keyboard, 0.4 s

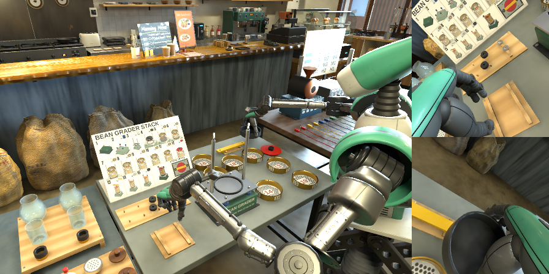R 260 668 1392, 3 100 -2, -44 3 90, 96, tips 16 -17 120, 21 113 120, 4 113 122, -13 109 120, -28 105 102. L -90 636 690, 0 100 -1, 55 0 -83, 37, tips 15 -21 125, 24 -73 126, 6 -73 125, -10 -40 66, -21 -39 59. Base. Camera 790, 1 45 89, 100 -1 0

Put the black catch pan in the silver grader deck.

R> a39 r38 s81 q1 thumb 0 1 0 middle 1 -2 0 L> x1
